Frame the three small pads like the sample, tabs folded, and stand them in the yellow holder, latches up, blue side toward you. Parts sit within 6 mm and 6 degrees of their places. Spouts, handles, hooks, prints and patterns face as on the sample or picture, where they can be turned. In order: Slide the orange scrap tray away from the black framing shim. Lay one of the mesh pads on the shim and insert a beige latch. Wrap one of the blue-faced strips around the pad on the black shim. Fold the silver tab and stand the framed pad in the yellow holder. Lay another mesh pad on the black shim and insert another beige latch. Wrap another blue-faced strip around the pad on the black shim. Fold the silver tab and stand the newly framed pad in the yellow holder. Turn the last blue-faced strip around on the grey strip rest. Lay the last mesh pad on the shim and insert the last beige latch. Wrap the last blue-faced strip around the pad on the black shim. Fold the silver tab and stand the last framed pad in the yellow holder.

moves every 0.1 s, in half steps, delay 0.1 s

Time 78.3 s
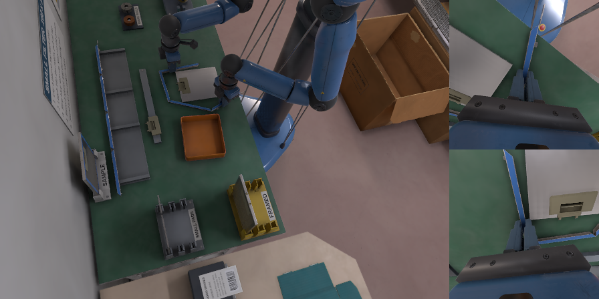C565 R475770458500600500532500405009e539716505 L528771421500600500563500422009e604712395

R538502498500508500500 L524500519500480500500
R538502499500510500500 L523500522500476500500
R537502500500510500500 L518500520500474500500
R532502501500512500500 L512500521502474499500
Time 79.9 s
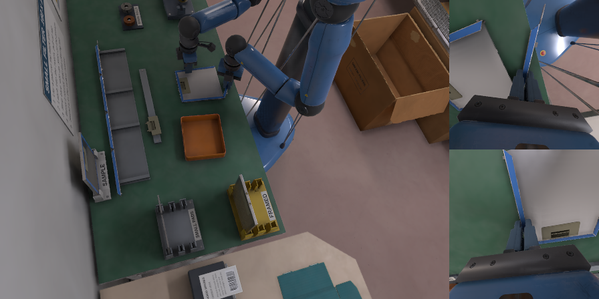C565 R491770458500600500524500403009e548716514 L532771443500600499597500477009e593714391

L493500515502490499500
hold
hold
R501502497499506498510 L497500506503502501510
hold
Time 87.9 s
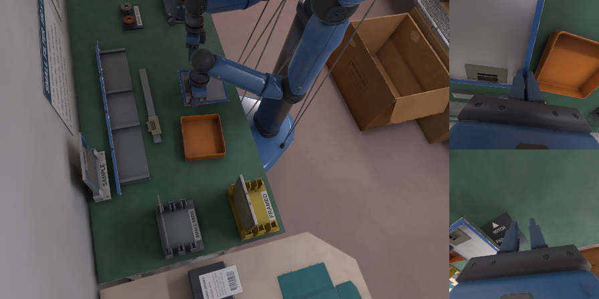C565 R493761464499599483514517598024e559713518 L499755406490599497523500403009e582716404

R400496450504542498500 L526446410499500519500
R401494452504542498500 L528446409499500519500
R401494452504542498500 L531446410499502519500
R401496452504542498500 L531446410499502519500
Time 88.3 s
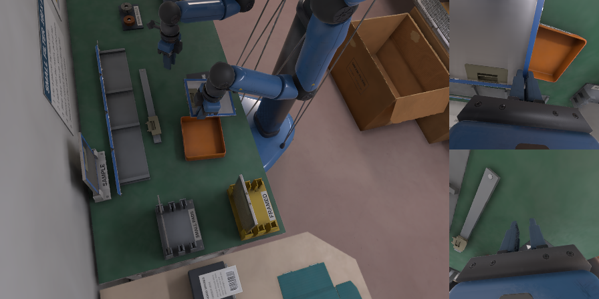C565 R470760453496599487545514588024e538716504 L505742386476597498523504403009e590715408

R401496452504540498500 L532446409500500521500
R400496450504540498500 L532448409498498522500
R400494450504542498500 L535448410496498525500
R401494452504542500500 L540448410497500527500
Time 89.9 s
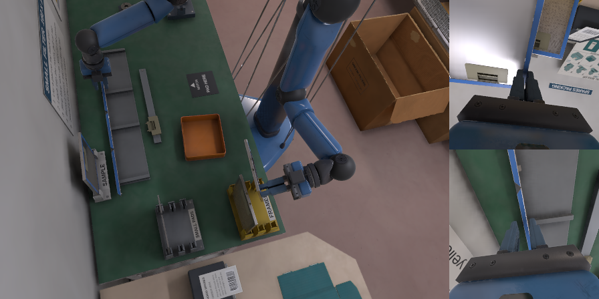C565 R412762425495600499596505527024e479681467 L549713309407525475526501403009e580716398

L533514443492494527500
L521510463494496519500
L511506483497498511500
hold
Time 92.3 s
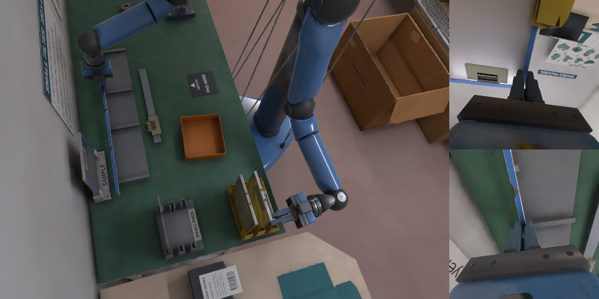C565 R412763425494600498597506525009e481684468 L558733296405499468532500405009e585714386

R549476505492510502500
R558474507490514503500
R573470508487520505500
R585466510485524506500 L504498503
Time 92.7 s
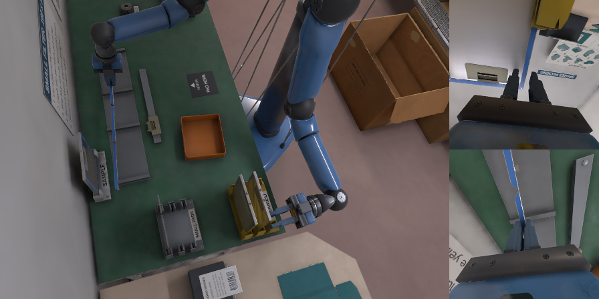C565 R423757427491599492598510516009e495698475 L558734295405499468532500405024e585714387

R595464512481528508500 L516498505
R603460510480534509500 L524494507499500498540
R606460510479540507500 L519482506502502495540
R605460509478546505500 L508466507504504491540
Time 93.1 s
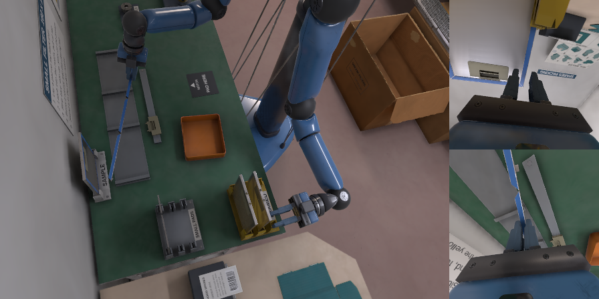C565 R443749429482597482598517493009e515711487 L560733296405500468532500405024e585714387

R601462509478548505500 L499444507509506484538
R595464507478550505500 L489428506510508476500
R588468507477550504500 L466426500511510474500
R583470505477550504500 L442432493511508471500
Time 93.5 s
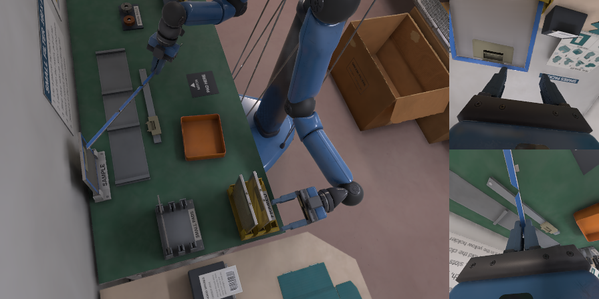C565 R465740431469592475588517455009e534716500 L561722298405513472528501404070e585715387

R574474503479552503500 L419446485508504473500
R564478501480552502500 L407462480506502478500
R555480500481550499500 L403478478506502481500
R545484496480550497500 L402486476502500483500
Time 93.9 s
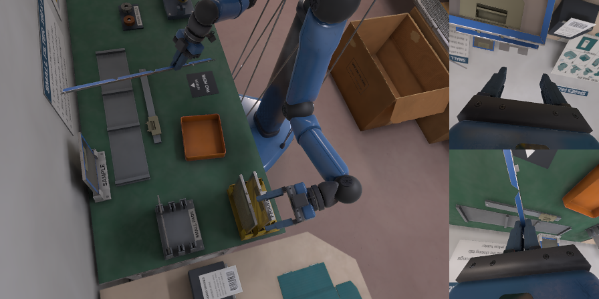C565 R482734432456587475563509423009e543716510 L544710295409534478525503403070e582714383

R534488491481552494500 L401492477501500486500
R522492490482552492500 L401500477502500487500
R508496486483552489500 L400510475501498490500
R497502481486552487500 L398516476501498493500
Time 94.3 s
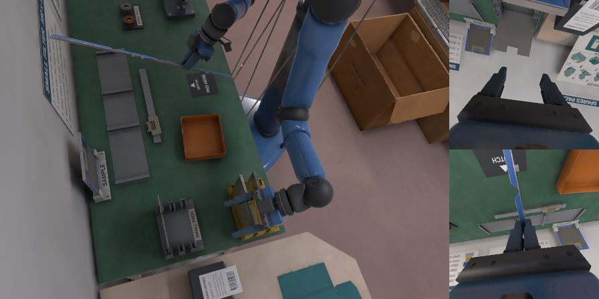C565 R490731431451585481528495404009e541716510 L522708290413545479525502403070e576712376

R480506477486550483500 L400522475501498493500
R467510473485550481500 L401526474
R456516469487550480500 L405532477499500498500
R450522466488548479500 L413534479497498499500
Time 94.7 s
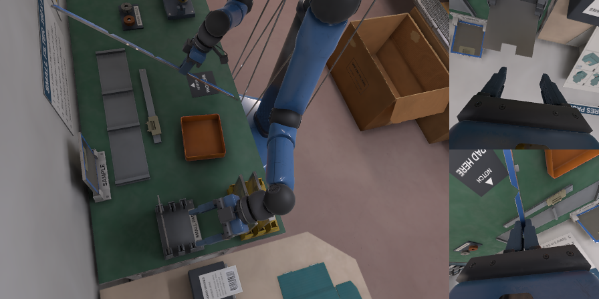C565 R486733426456589490487483402009e537716498 L500712284416550478526501403070e568709370

R442528465488548477500 L432528485
R437534464488548479500 L456520490
R431538462491550480500 L481512494
R429542461491550480500
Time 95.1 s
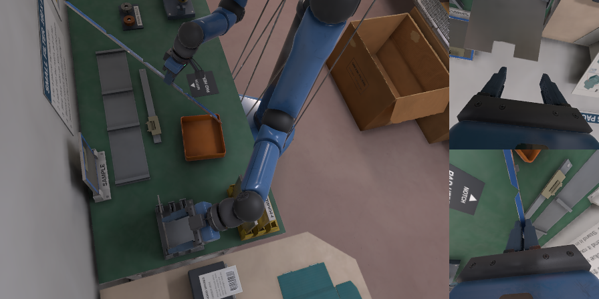C565 R473739418470595496449481416009e528713485 L484718281416550477527500404070e562707367

R423548460491550480500 L502500499
R421552459493548479500
R422552461494544481500
R427550462496540484500
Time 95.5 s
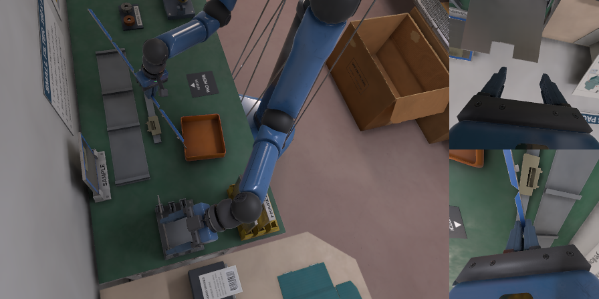C565 R457750409486599500418488443009e513705471 L484718280416550477527500404070e562707366

R435546465497534486500
R445540471498530488500
R463532482498520492500
R481526490498510496500
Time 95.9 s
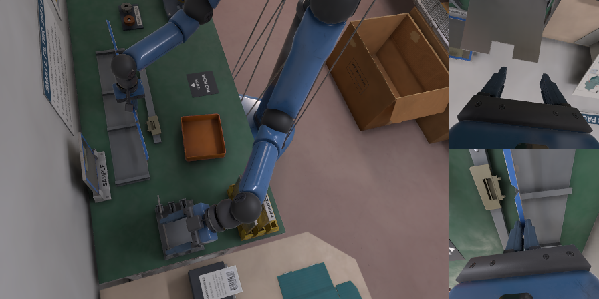C565 R442761402499600501405499469009e497691459 L484718280416550477527500404070e562707366

R494526497
R499524498500500500515
R500516500
hold
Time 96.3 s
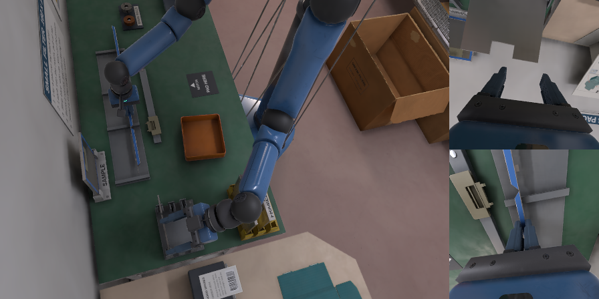C565 R439767400501600500404501473009e492685456 L484718280416550477527500404070e562707366

hold
hold
hold
R500498500
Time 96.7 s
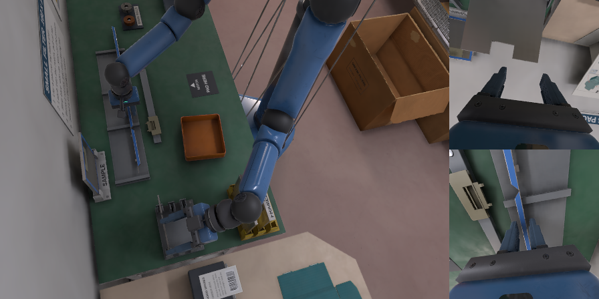C565 R439767400501600500404501473024e492684455 L484718280416550477527500404070e562707366

R500484500
R502470499501500502526
R504474498501492502500
R507488496501482502500
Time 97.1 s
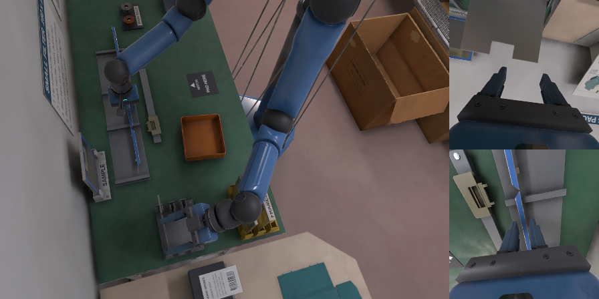C565 R439763400500600500404500472024e493686456 L484718280416550477527500404070e562707366

R510492492503468505500
R514494488504456507500
R516494484504450507500
R516494484504448507500
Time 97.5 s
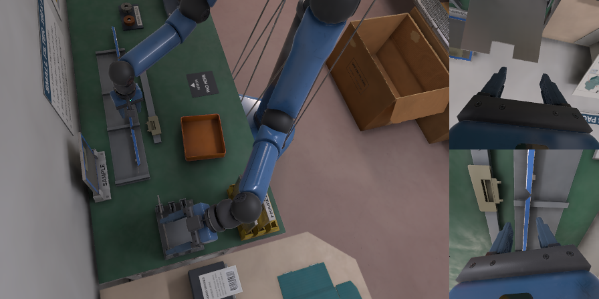C565 R442762398496600502415497447050e496688456 L484718280416550477527500404070e562707366

R516496484504448507500
R517496486504448507500
R517498486504448507500
R516498484504448507500
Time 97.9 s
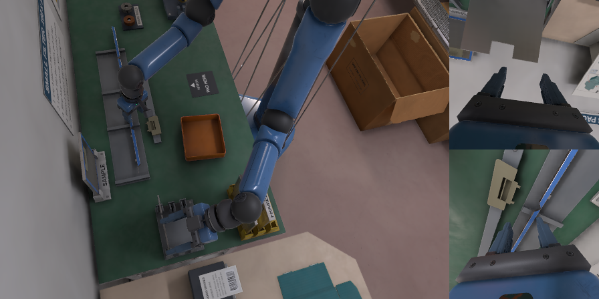C565 R445761395489599502443495418050e500691456 L484718280416550477527500404070e562707366

R516498484504448507500
R516498484504448507500
R516498484504448507500
R518500483504448507500
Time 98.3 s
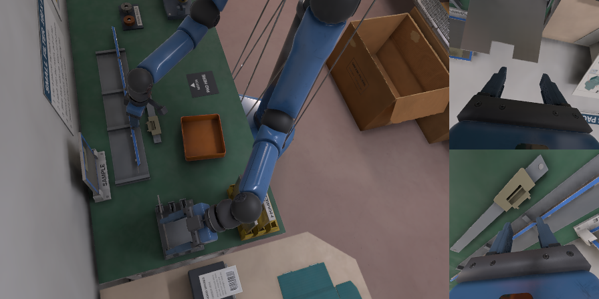C565 R449761391484599499480496402050e504693456 L484718280416550477527500404070e562707366

R518500483504448507500
R518500483504450507500
R516500487504458507500
R511500492503470505500
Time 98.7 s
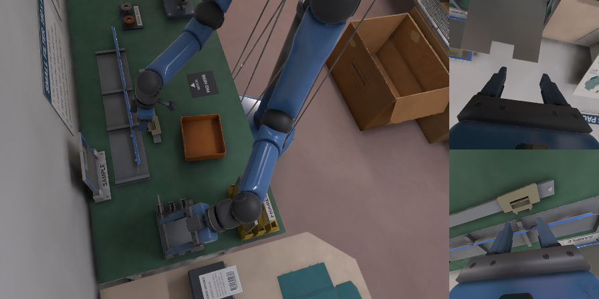C565 R453761387480598495519499402050e508696457 L484718280416550477527500404070e562707366

R504498495501484502500
R502500499
R500500500
hold
hold
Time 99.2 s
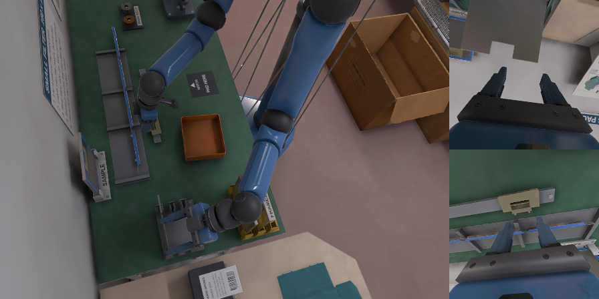C565 R454761386479597494529500404050e509696457 L484718280416550477527500404070e562707366

R501512502 L496512502
R499526503 L492526502
R499528503498500501500 L490534503
R498524501 L490532503499500498500
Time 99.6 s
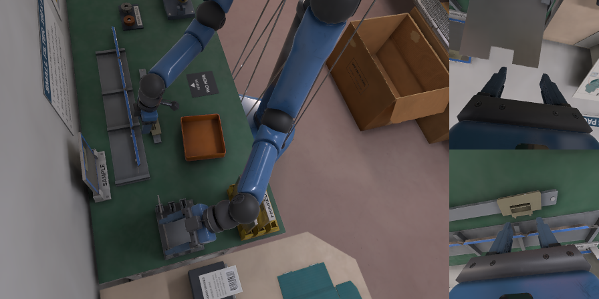C565 R454764387479597494529500404050e509696457 L483722281416550477527500404070e562707367

R500518500 L494524501
R500512500500500500480 L498516501500500500478
hold
L502502499
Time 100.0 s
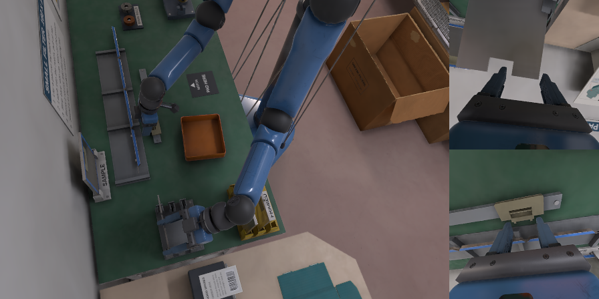C565 R454768387478597493529500404050e509696457 L482727281417550477527500404070e562707367

hold
hold
hold
R500496500500500500492 L501496502500500500495
R501480502 L501476502
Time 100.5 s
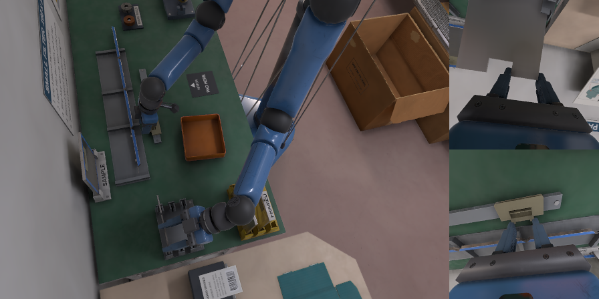C565 R454768387478597493529500404035e509696457 L482727281417550477527500404052e562707367

R501466511 L500454500
R503472544500500500504 L501430502
R505488579 L502420512501500497500
R506498602499502503500 L505440550504500491500
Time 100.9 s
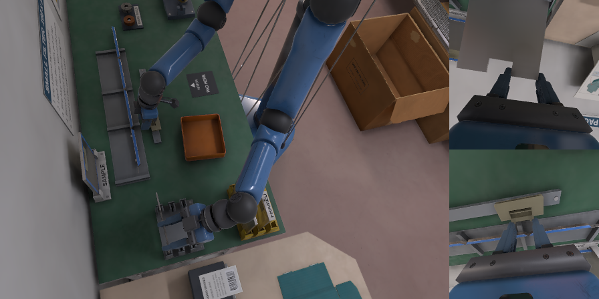C565 R454763391478597493529500404035e511700461 L482718281417550477527500404052e561707366

R506500611 L506470590506500485500
R506502615 L509488612507500483500
R505502613501502502500 L510496618508500482500
R506502611 L510502618508502482500
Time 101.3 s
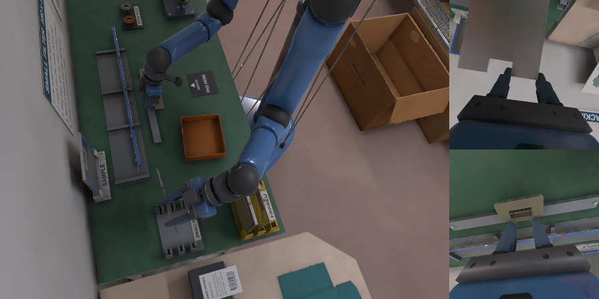C565 R455762414477597492528499404035e519710480 L483709297422559478528501404052e562710374

R507502608 L510506618507502480500
R506502606501500502500 L510510618507502480500
R504500603 L511512620508502482500
R504500582501502502500 L512514621508502482500
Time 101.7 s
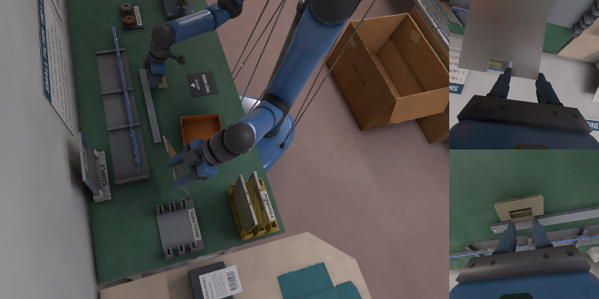C565 R456763438476597493528499404035e529715496 L486710323432571482528502404052e565714387

R504500557 L511516620507502480500
R501500527 L510518618507502480500
L510520618508502482500
R499500498 L511522617507500483500
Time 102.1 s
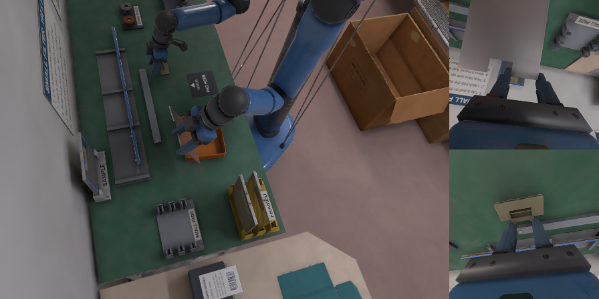C565 R457763452475597493527500404035e536716502 L488713349443581486528502404052e570716398

L511526617507502483500
L511528617507502483500
L511532617507502483500
L511534615505502484500
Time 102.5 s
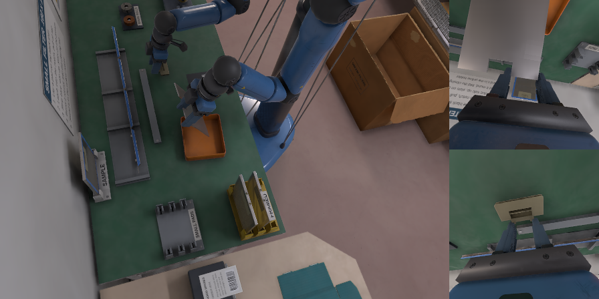C565 R457763451475597493527500404035e536716502 L491718375454588489528503404052e576716404

L510538613505502484500
L511542612505502484500
L511544612503502485500
L511546612503502485500
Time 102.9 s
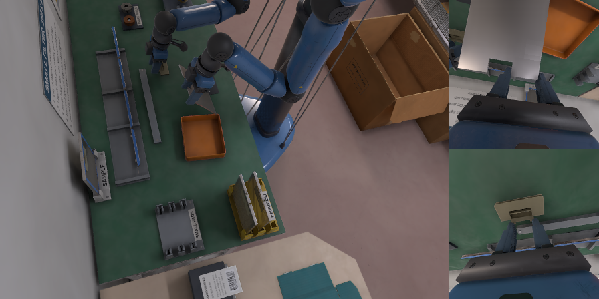C565 R457763451475597493527500404035e536716502 L493726400465593491528502404052e580716404

L511548608503502485500
L505558593505502484500
L497566574506502481500
L485572540506502478500
